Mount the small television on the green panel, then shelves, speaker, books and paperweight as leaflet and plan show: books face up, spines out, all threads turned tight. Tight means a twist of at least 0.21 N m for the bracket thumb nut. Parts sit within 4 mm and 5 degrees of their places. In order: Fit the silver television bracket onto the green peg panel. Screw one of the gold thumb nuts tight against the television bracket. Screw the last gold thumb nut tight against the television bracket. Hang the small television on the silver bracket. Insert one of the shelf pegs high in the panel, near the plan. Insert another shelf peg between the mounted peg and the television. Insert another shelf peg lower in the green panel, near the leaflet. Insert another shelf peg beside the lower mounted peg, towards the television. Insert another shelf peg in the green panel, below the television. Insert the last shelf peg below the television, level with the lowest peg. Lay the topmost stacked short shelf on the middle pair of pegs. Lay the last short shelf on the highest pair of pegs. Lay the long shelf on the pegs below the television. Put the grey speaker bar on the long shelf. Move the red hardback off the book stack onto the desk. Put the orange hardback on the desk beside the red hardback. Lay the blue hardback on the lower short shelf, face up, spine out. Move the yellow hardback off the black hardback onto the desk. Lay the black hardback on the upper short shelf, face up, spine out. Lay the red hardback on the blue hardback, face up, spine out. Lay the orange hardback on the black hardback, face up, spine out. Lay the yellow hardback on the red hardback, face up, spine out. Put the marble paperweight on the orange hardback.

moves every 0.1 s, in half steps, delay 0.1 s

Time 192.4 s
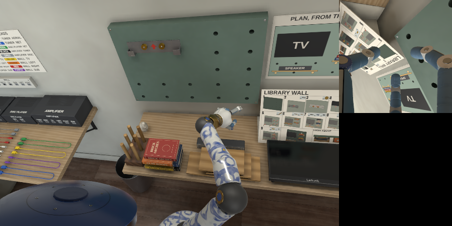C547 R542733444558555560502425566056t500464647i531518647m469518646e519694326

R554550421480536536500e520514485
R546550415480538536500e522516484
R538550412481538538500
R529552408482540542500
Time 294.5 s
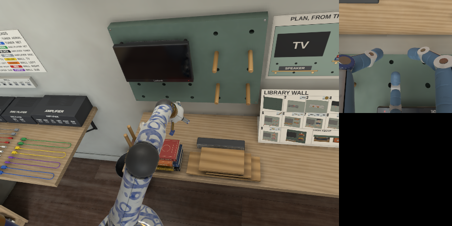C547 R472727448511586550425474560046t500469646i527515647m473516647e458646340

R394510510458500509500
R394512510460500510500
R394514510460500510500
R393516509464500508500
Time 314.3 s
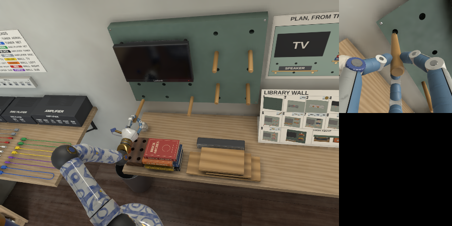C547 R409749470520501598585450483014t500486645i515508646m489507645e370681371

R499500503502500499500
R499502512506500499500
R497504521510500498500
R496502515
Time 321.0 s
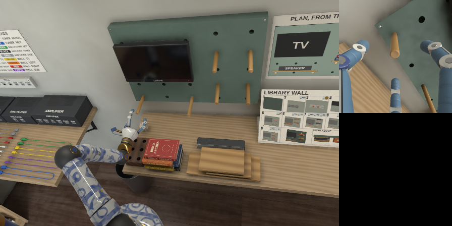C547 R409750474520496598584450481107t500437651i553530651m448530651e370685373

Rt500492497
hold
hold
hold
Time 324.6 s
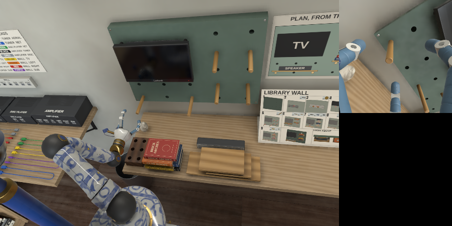C547 R403742468519495598585450481104t500440647i552530647m448530647e363673380

R594502498
R602502487496500500500e537512545
R607502483488500497500e541504540
R607502478474500492500e550480527
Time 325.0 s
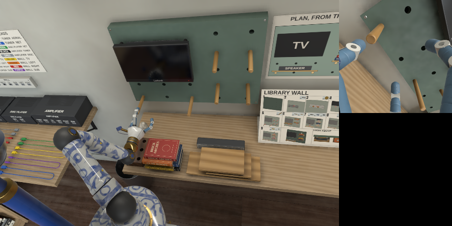C547 R422743468519497598584449482104t500440647i552530647m448530647e370676390

R605502475464500488500e559458512
R604500471456498487500e564446501
R604500471451494485500e568442494
R603502469451492485500e572446493
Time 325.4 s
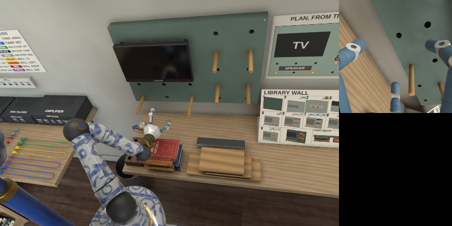C547 R445744463519519596580440496104t500440647i552530647m448530647e382669394

R602504467452492487500e572454493
R602504467452490487500e570462494
R601504466451488490500e570472498
R600504464451486490500e566486504
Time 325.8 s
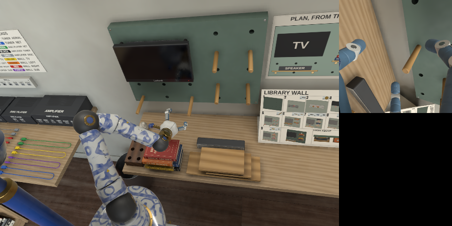C547 R468746456517549585572435523104t500440647i552530647m448530647e398660393

R602504463451484490500e564500514
R599506462452482492500e563516526
R598508460450480493500e564532536
R598512458448478493500e569546543
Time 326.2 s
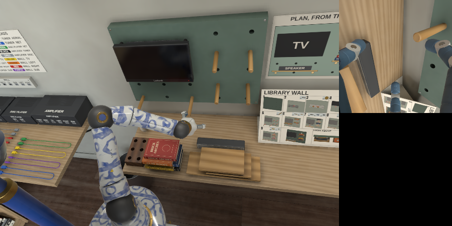C547 R490747448512575565563443553104t500440647i552530647m448530647e413660396

R597512457445476497500e576556544
R591514455442472499500e583566540
R585518455443470500500
R569520459444470504500
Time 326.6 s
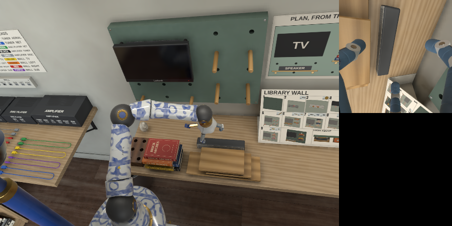C547 R511750438505595532548469582104t500440647i552530647m448530647e429671405

R552518465448472507500
R533516471457476507500
R520516477464480508500
R510514484472482507500
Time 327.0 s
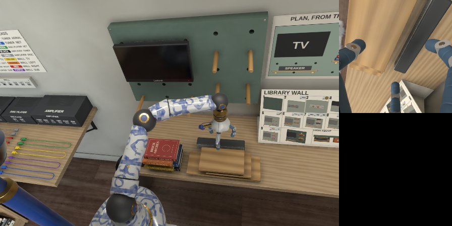C547 R522755429498600495529506595104t500440647i552530647m448530647e446685409

R506510489480486505500
R502504495488494503500
hold
R500500500
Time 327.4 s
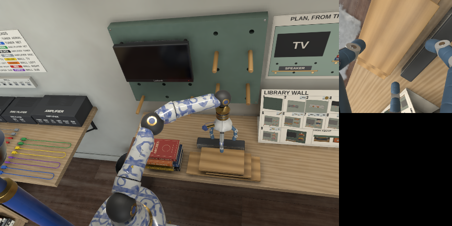C547 R524757425495597478519523595104t500440647i552530647m448530647e451692409

hold
R498504501
R498524505
R499548507
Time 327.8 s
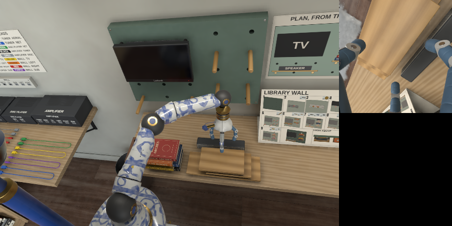C547 R524757425495597478520523595104t500440647i552530647m448530647e451692409

R499566507
R497570508
R499566507
R498554501
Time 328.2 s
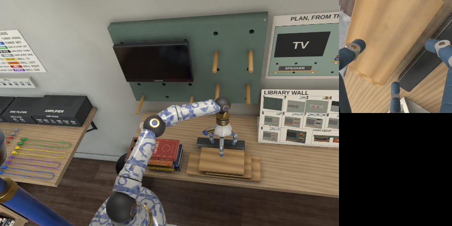C547 R523770427495597478520523595104t500440647i552530647m448530647e452698411

R494536483
R492518464
R489506452
R489500448500498500500
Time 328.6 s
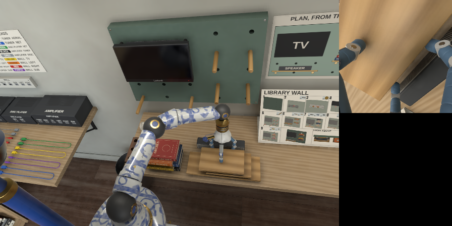C547 R522779424495597478520522595104t500440647i552530647m448530647e450701412

R490498451
R491498458
R494496478
R499492498
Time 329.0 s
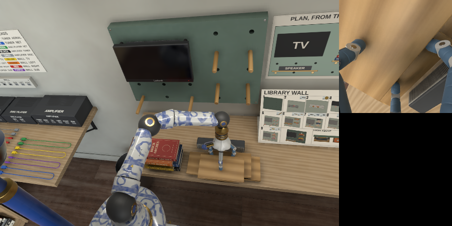C547 R520779413496598479519522596104t500440647i552530647m448530647e446697413

R502486504
R501480502
R500472500
R499470498
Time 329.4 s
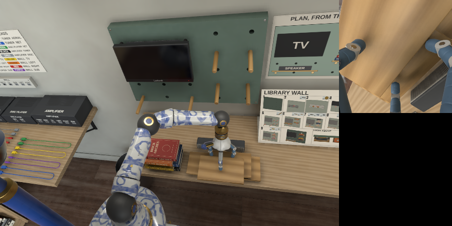C547 R520776413496597478519522596104t500440647i552530647m448530647e445696412

R499480498
hold
hold
hold
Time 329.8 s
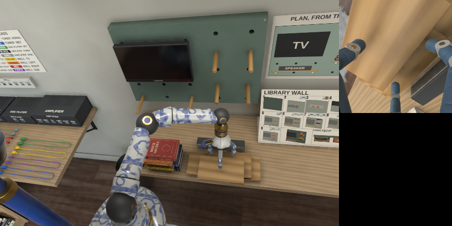C547 R520772413496597478519522596104t500440647i552530647m448530647e445694412

R497494479514492498500t500505500i498499500m502499500
R490490456531482496500t500510500i493496500m507496500
R485486436544476495500t500513500i490495500m510494500
R483488426549470490500t500509500i490494500m510494500
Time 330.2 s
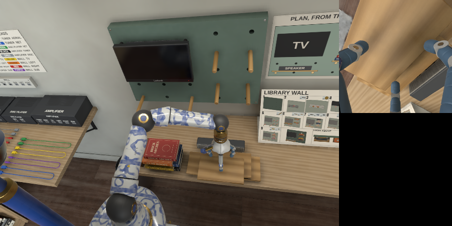C547 R519771407499600493510507599094t500447647i549528647m452528647e443687410

R482490420551468487500i490494500m510494500
R482494420552468484500t500502500i490494500m510494500e545412417
R484498424553468482500t500506500i490494500m510495500e564436415
R484502428553468477500t500511500i495497500m505498500e580464416
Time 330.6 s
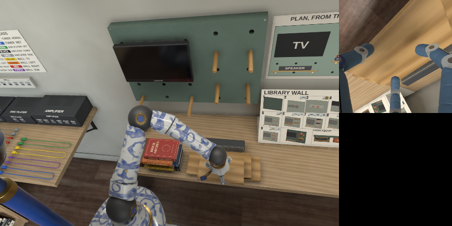C547 R516769391506594533486468594071t500454647i537521647m464521647e447665395

R486504433553470473500t500501500i499499500e593492421
R489508439552472469500t500506499i491495498m509495498e608522425
R491512444551474467500t500503500i498499500m502499500e618548427
R495516452552476465500t500509498i491495497m508495497e623572422
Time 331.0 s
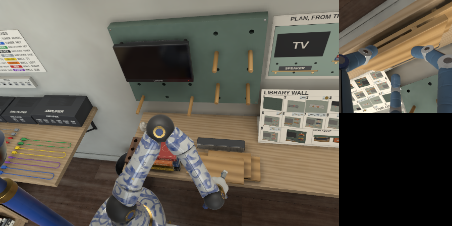C547 R514770378514572568458442570056t500461647i530517646m471517646e467662378

R496520458553478462500t500502500i502502500m497501500e617590411
R495524465552482460500e605590384
R495528476548486462500e585580365
R498526486546490465500i502501501m498501501e562576365
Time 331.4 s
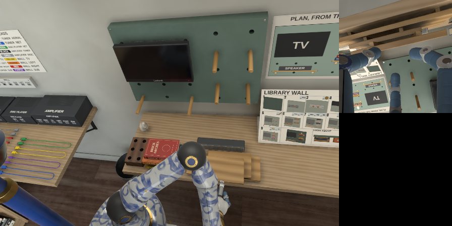C547 R513774370519537591433438539053t500465646i530518646m470517646e491678358

R497524495538492469500e540572379
R498522501532494474500e525566402
R499518503526496479500e515558424
R499516503519498484500e508546443
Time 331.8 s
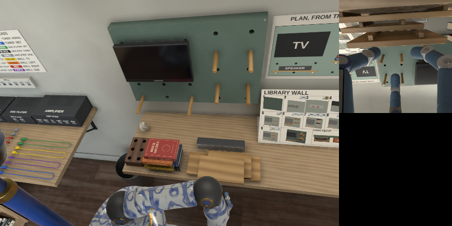C547 R513777369520507598418447520056t500465646i531518647m469518647e501693333

R499510503511498490500e503524470
Re500508487
hold
hold
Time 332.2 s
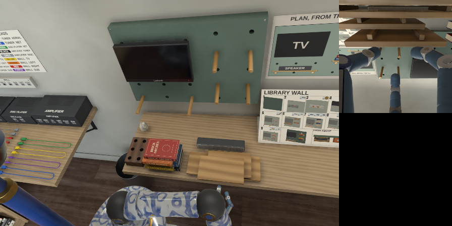C547 R513779370519499598415451516056t500465646i531518647m469518647e502699325

R502510523e500502496
R505518548498500501500e501508497
R508518560
R510512564
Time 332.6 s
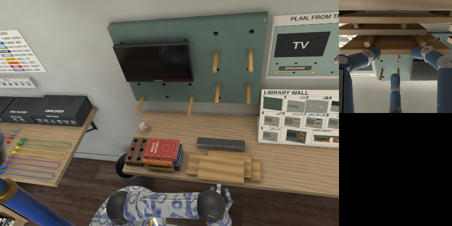C547 R514781377519500598415450516056t500465646i531518647m469518647e502700324

R510508564498500501500
R510502555
R508494540
R504490527
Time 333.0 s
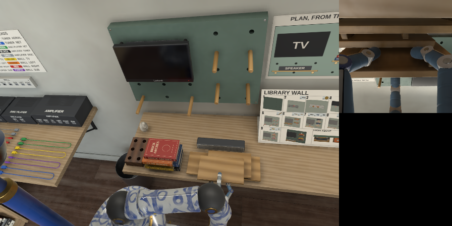C547 R516782389519500598415450516056t500465646i531518647m469518647e503701331

R501492513
R502496504
hold
hold
Rt500509500i501501500m508495500
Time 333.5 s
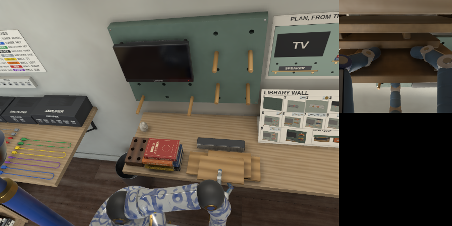C547 R517781392519500598415450516056t500465646i531518647m469518647e502699333

Rm507496502
Rm516491494
Ri498499500m516491494
Rt500503500i490495500m516491493
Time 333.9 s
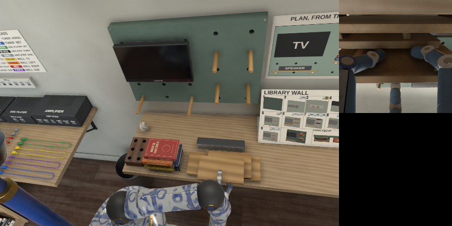C547 R517781392519500598415450517042t500472647i532518647m480511645e502699333

Rt500504500i491495500m515492492
Rt500505500m514492491
Rt500505499m514492490
Rt500505498i496499499m514492490
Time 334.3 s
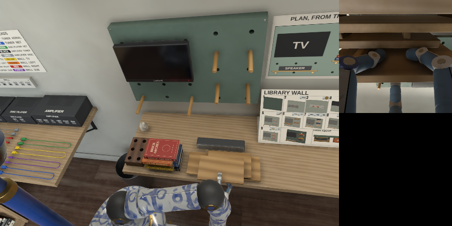C547 R517781392519500598415450517028t500473648i525513647m490506641e502699333

Rt500505497i495499499
Rt500505496i493499499
Rt500505495i492500498
R500496500t500506496i492501498
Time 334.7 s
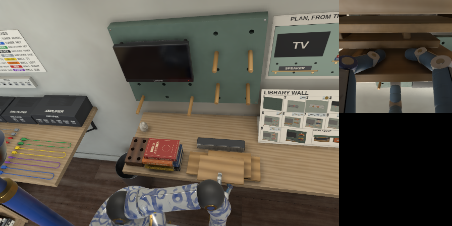C547 R517781392519501598415450517027t500473646i524512647m491505640e502699333

R498476496
R499452494
R499430498t500501503i498503500
R501416506503500501500t500502504i497505499
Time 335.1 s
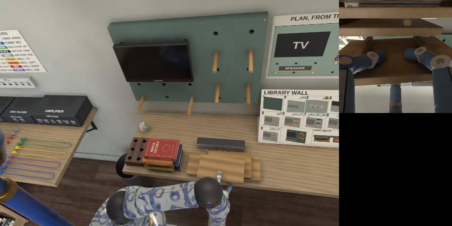C547 R517774391519501598415450517027t500473645i524512647m491506640e501694333

R504404518504500500500t500505504i495506499
R509396529i493508498
R513396536505498497500t500506499i490509498
R514396540t500505496i489508498
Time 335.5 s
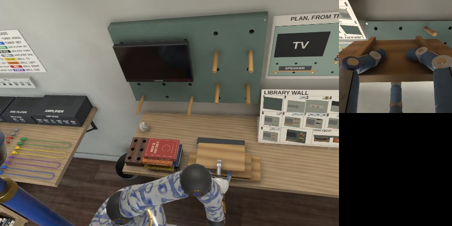C547 R518753396519500598415450516028t500474650i525514647m492507640e493675335

R516400543506500499500
R516402548506500499500
R519404551505500497500
R522406556505502497500
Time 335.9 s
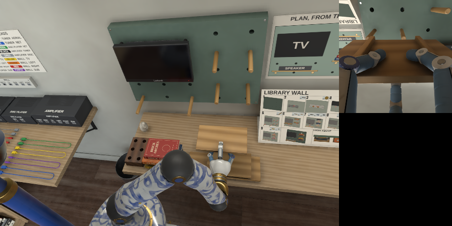C547 R522732406519496598415450514028t500473648i524515647m491506640e481660339

R526410561508502498500
R529416566
R531424571506500499500
R534432577508502498500
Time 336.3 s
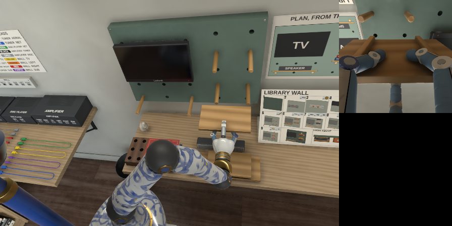C547 R527712420519493598414450512028t500473648i524515647m491506640e472651343

R537452582510502498500
R537476584510502498500
R531512570508502498500
R523540549508502498500
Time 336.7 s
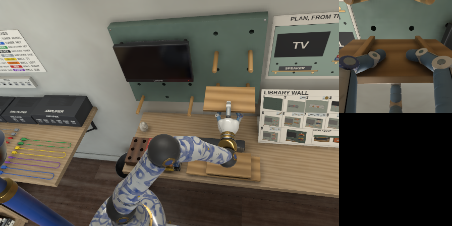C547 R535704437518486597414450509028t500473648i523515647m491506640e472652349

R513548527e543546515
R506544513504502498500
R502526504
R500510500
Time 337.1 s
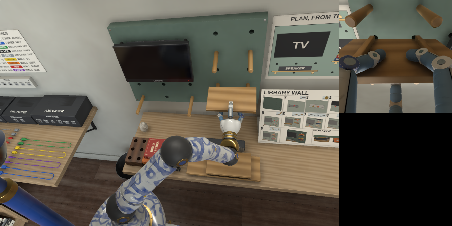C547 R537713443519482597413451508028t500473648i524515647m491506640e480661353

hold
hold
R506500522496500502500
R511502546490498502500
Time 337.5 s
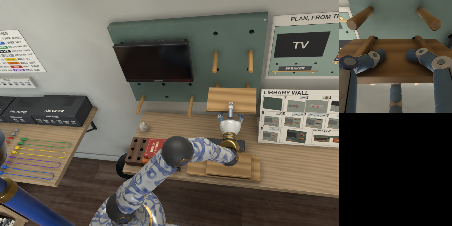C547 R538714443519483597413451509028t500473648i523515647m491506640e481662353

R515502559487498501500
R515502559486500502500
R515502555486500502500
R511504548488498503500
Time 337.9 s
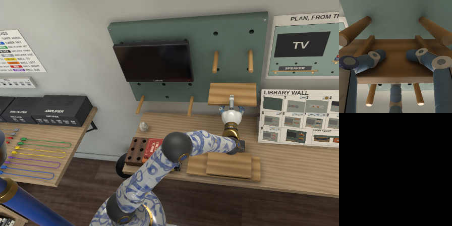C547 R540715456518493598414450512028t500473648i523515647m491506640e481663359

R509512533492500502500
R507518519
R502522508
R500520504500500500500
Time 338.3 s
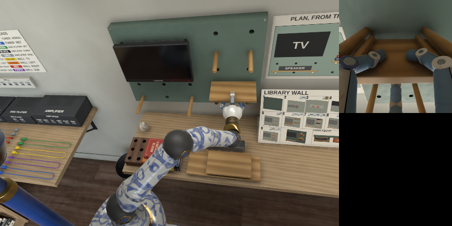C547 R542718462518498598415450514028t500473648i523515647m491506640e481666363

R500512504
R502504508
R503504512t500499499i500497500
R503502512t500499498i501495500
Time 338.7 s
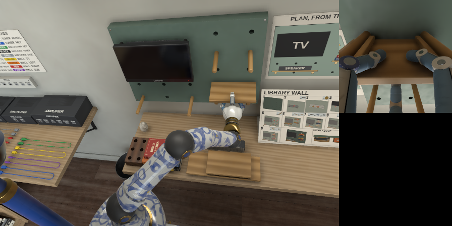C547 R542720464517498598414450514028t500474647i523515647m490507640e482668364

R502504508t500499498i500494500
Rt500501498
Rt500503498i497499500
Rt500505499i499502500
Rt500502500i497503500m498502499
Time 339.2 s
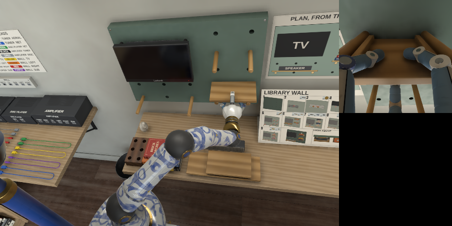C547 R542719465518497598415450514027t500471646i523510647m490505639e482669364

Rt500500502i495506500m493504499
Rt500498502i494507500m493504499
R501502502t500496501i494506499m492503498
Rt500498500i496503499m492503499
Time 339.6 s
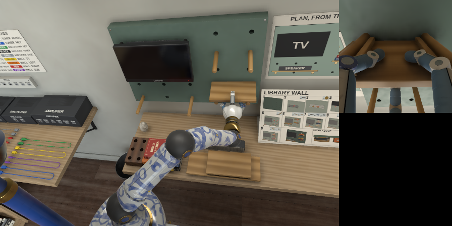C547 R543720465518498598415450514032t500471648i520515647m484509638e482669365

Ri498499498m489506502
Ri500496498m487508503
Rt500500499i502493498m487508503
Ri503493499m488507501
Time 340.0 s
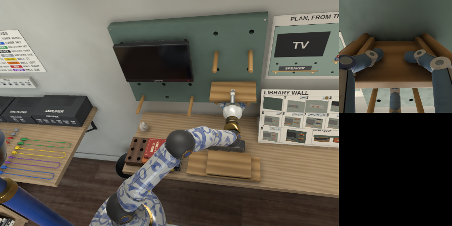C547 R543720465518498598415450514042t500469647i520513646m472515640e482669365

Ri504494501m488507500
Ri501501502m491506502
Ri499504501m496503503
Ri498505500m501500503
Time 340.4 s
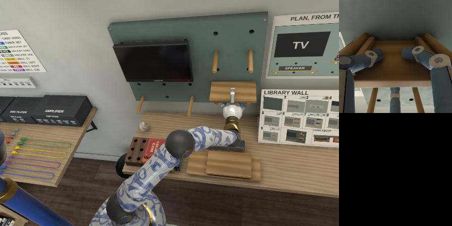C547 R543720465518498598415450514053t500469646i523508646m459523641e482669365

R500502500i499503500m501500503
R500512500m500500503
R498520496m498501502
R495514480m499501502
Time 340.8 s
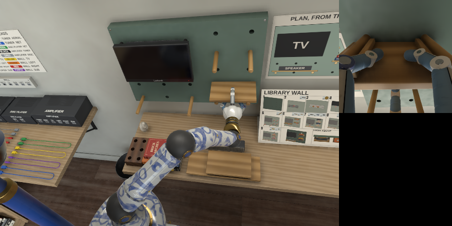C547 R543722465518498598415450514053t500469646i522512646m458524645e483670365

R493504461
R490498445
R487498440
R488498442
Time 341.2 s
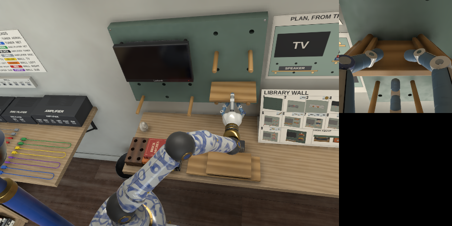C547 R541723456518498598415450515054t500469646i522512646m458525647e483667362

R489498448
R490500456
R493498466
R496500482
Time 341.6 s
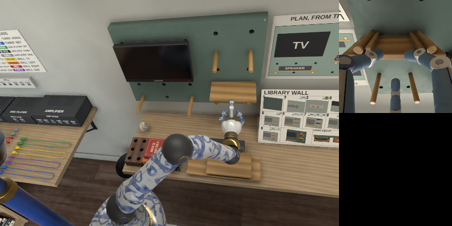C547 R538723445518498598415450515054t500469646i522512646m458525647e481663356

R499500494
hold
hold
R500500500487500510500t500494500i510506500m510494500
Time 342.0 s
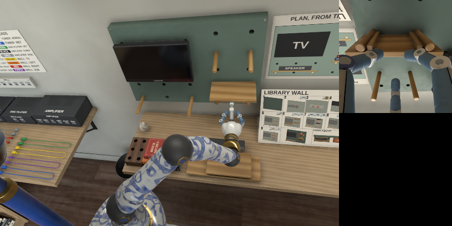C547 R538723443518498598415450514054t500469646i522512646m458525647e481662355

R499502498474500524500t500488500i515509500m505497500
R495504494462502531500t500483500i519511500m499500500
R497512488455506537500t500482500i518510500m490506500
R495520485450510539500t500482500i517510500m486508500
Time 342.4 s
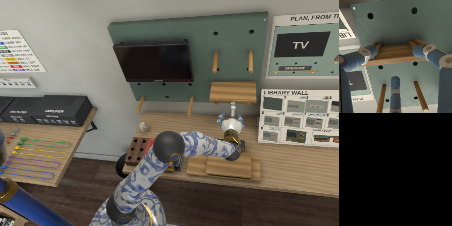C547 R538725442517521596425440526072t500455646i537521647m461522647e475657355

R496528482448512540500i512507500m489507500
R496532478447516538500t500493500
R495540476446520536500
R494544474446522535500
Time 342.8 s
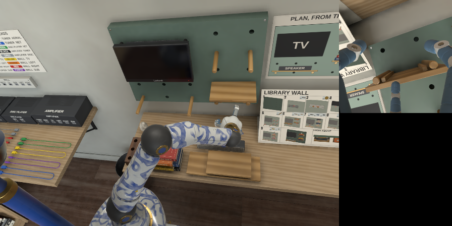C547 R537732438514559579448436557102t500441647i551529647m449530647e467651358

R494548474445524533500
R494552474446528530500
R493554475444530526500
R492556477443532525500
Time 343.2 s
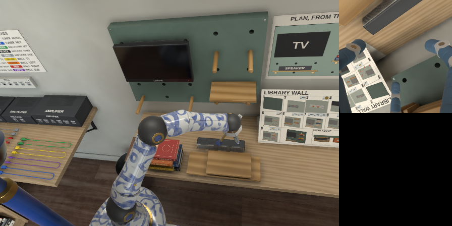C547 R535744431508587548475455586103t500440647i551530647m448530647e463653369

R493556481443532520500
R495554485444532517500e496582595
R494550487447530514500e494600596
R494542496453526509500e499600578
